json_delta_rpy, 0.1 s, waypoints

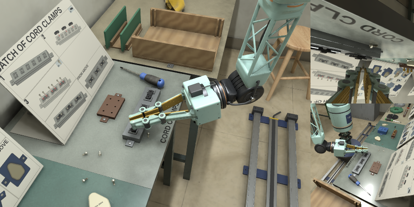R 612 -505 68, 85 49 -22, -50 87 -1, 8. Camera 394 28 726, 21 -67 -71, -96 -29 0

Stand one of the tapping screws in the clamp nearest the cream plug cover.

{"arm": {"position": {"x": 0.3, "y": -1.0, "z": -3.0}, "rotation": {"roll": -0.3, "pitch": -0.1, "yaw": 0.0}}}
